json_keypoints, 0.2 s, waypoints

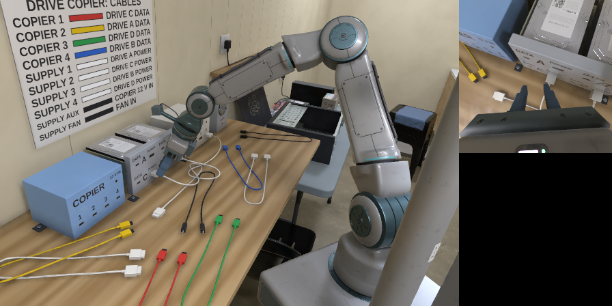R 517 326 74, 22 41 -88, 88 -48 0, 33. Base. Camera -248 565 548, 76 -45 -47, -48 -88 6
{"arm": {"points": [489.6, 276.3, 180.4, 493.4, 338.3, 74.4, 539.6, 312.8, 74.3]}, "base": [0.0, 0.0, 0.000]}

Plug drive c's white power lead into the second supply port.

{"arm": {"points": [486.0, 277.6, 181.3, 480.1, 339.4, 75.2, 529.7, 321.4, 75.2]}}
